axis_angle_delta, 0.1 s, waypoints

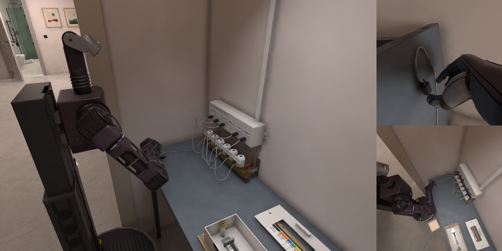R 379 151 31, 64 5 -77, -8 100 0, 15, tips 13 20 104, 13 59 105, 5 36 62, -9 34 56, -18 33 50. Base. Camera 85 -904 746, 37 82 -44, 91 -42 -2

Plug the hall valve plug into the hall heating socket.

position: 0.0 0.0 -1.4; rotation: 0.72 0.05 -0.69 0.6; gripper: 1.0; thumb: 0.0 0.3 -0.1; index: 0.0 -0.2 -0.1; middle: 0.0 0.0 0.0; ring: 0.0 0.1 -0.1; little: 0.0 0.0 0.0
base: 0.0 0.0 0.0
